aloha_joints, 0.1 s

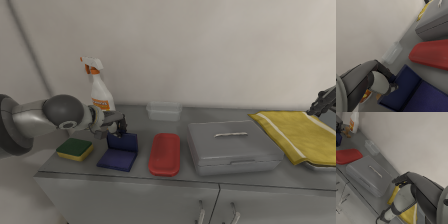R joints 99 69 -22 132 -97 103 -137, 567 -271 242, 0 0 -100, 99 15 0, 81, tips 12 -10 103, 18 88 105, 3 89 105, -11 90 103, -24 86 87. L joints 114 63 -80 118 54 -53 41, 713 189 73, 18 -4 -98, -90 39 -19, 0, tips 13 -33 104, 17 -46 105, 3 -43 104, -10 -40 102, -23 -42 92. Torso joints 108. Camera 346 6 393, 85 6 -53, 7 -100 0
[1.981, 1.102, -1.400, 2.066, 0.936, -0.931, 0.719, 0.00, 0.013, -0.033, 0.104, 0.017, -0.046, 0.105, 0.003, -0.043, 0.104, -0.010, -0.040, 0.102, -0.023, -0.042, 0.092, 1.726, 1.205, -0.379, 2.301, -1.687, 1.796, -2.394, 1.00, 0.012, -0.010, 0.103, 0.018, 0.088, 0.105, 0.003, 0.089, 0.105, -0.011, 0.090, 0.103, -0.024, 0.086, 0.087, 0.108]

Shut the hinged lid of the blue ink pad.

[1.886, 1.178, -1.374, 2.169, 0.688, -0.827, 0.859, 0.00, 0.013, -0.043, 0.101, 0.017, -0.039, 0.103, 0.003, -0.041, 0.103, -0.010, -0.039, 0.101, -0.023, -0.042, 0.092, 1.726, 1.205, -0.379, 2.301, -1.688, 1.795, -2.395, 1.00, 0.012, -0.011, 0.103, 0.018, 0.090, 0.105, 0.003, 0.090, 0.105, -0.011, 0.090, 0.103, -0.024, 0.088, 0.086, 0.108]
